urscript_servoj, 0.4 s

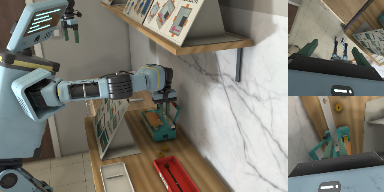R joints 127 57 -113 76 -80 82 -46, 553 -461 143, 0 0 -100, -89 46 0, 17. L joints 148 34 -85 87 -61 115 -120, 451 192 455, 0 0 -100, 0 -100 0, 110. Torso joints 438. Base. Camera -401 -1426 799, 60 70 -38, 74 -67 -5
servoj([2.2193, 1.0026, -1.9658, 1.3249, -1.3930, 1.4280, -0.8073]) # right
rq_move(215) # right
servoj([2.5794, 0.6013, -1.4862, 1.5114, -1.0576, 2.0020, -2.0946]) # left
rq_move(0) # left
set_torso([0.438])
set_base([0.000, 0.000, 0.0000])

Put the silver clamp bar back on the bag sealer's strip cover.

servoj([2.1973, 0.8183, -1.9559, 1.3260, -1.3616, 1.3996, -0.6318]) # right
rq_move(255) # right
servoj([2.5776, 0.6024, -1.4867, 1.5133, -1.0579, 2.0003, -2.0945]) # left
